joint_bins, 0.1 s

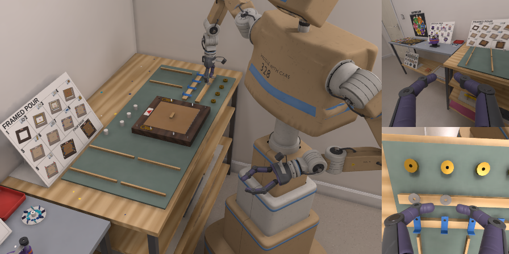R joints 58 112 -133 94 -17 7 32, -30 -636 846, 0 0 -100, 76 64 0, 38, tips 0 -28 130, 0 27 131. L joints -34 27 -27 130 16 -14 95, 329 179 970, 91 -33 -27, -34 -94 0, 34, tips 0 25 146, 0 -25 146. Torso joints 590. Base. Camera 969 905 1937, -40 -69 -61, -87 50 1

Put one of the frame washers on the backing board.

132 123 119 125 134 127 130 77 128 128 128 128 128 128 128 128 128 128 128 128 128 69 128 128 128 128 128 128 128 128 128 128
